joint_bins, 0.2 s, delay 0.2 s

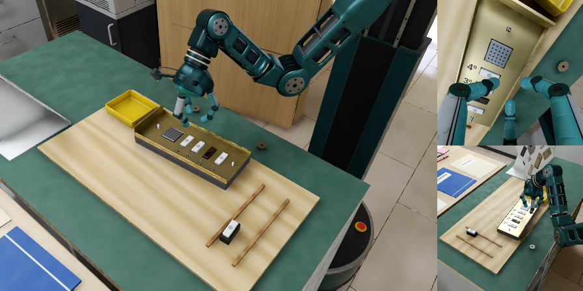R joints 41 28 106 25 -101 151, 455 -267 943, 0 -1 -100, -100 -1 0, 40, tips 0 -28 153, 25 14 152, -24 14 152. Torso joints 666. Base. Camera 1028 234 1591, -58 -42 -70, -62 78 4

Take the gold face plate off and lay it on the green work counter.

126 129 127 128 128 127 69 128 128 128 128 128 128 128 128 128 128 128 128 128
